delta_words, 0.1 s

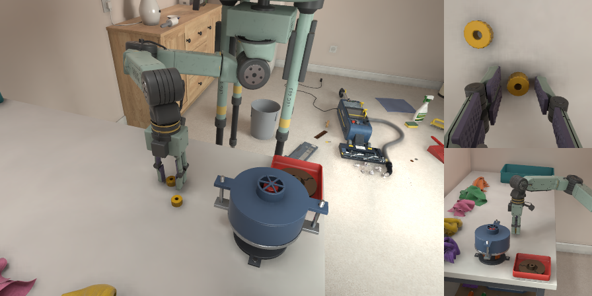R -109 466 498, 0 100 0, -96 0 28, 42. Base. Camera 489, 3 59 80, 100 -4 0

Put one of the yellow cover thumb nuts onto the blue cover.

R right 0 tipaway 0 close 21 B500500500
